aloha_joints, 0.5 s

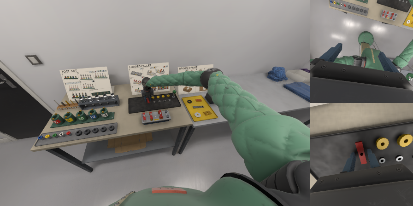R joints 80 22 -106 72 -94 67 -134, 901 -75 19, 0 0 -100, 10 -100 0, 36. L joints 161 53 -105 112 -34 113 -115, 420 263 870, 0 0 -100, 0 -100 0, 110. Torso joints 829. Base. Head -10 45. Camera 145 -11 740, 69 -12 -71, -17 -98 0
[2.814, 0.933, -1.838, 1.951, -0.598, 1.968, -2.015, 1.00, 1.390, 0.389, -1.857, 1.252, -1.634, 1.177, -2.337, 0.32, 0.829, 0.000, 0.000, 0.000, -0.174, 0.784]

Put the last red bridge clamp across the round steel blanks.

[2.813, 0.933, -1.839, 1.950, -0.600, 1.968, -2.017, 1.00, 1.388, 0.389, -1.855, 1.249, -1.632, 1.175, -2.341, 0.00, 0.829, 0.000, 0.000, 0.000, -0.175, 0.784]
